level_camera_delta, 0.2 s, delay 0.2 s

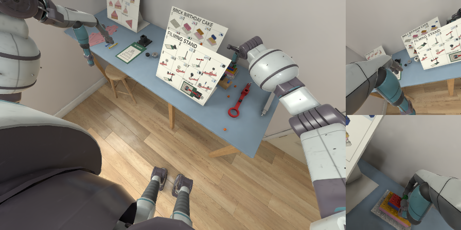R 427 613 685, -5 99 9, 50 -6 87, 2, tips 24 41 132, 27 72 134, 9 56 79. L -306 333 449, 0 100 0, -31 0 -95, 119, tips 21 14 152, 30 -130 154, 6 -130 154. Base. Camera 679, 0 91 41, 100 0 0

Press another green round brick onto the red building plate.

R505501499500500500498t501508497i502492497m500500500 L500500500500500500500 B500500500
